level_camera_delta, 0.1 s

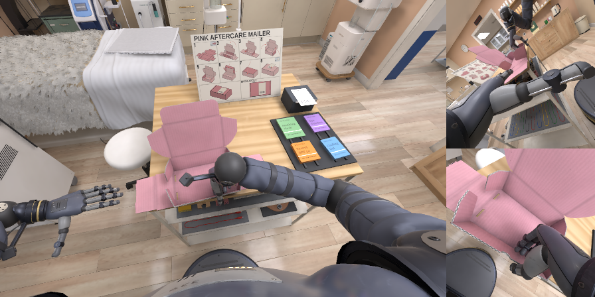R -18 572 229, 3 94 -33, -25 32 91, 24, tips 15 15 124, 21 54 125, 4 55 126, -13 53 122, -28 54 109. L -415 622 180, 38 91 14, -86 41 -31, 96, tips 122 -1 31, 27 -144 97, 4 -154 101, -18 -145 97, -39 -123 85. Base. Head -8 54. Camera 1481, 0 81 59, 100 0 0

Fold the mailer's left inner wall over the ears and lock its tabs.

R500503500500500500483t500513499i499493499m500499499r500495500l501495500 L500500500t500500500i500500500m499500500r500500501 B500500500
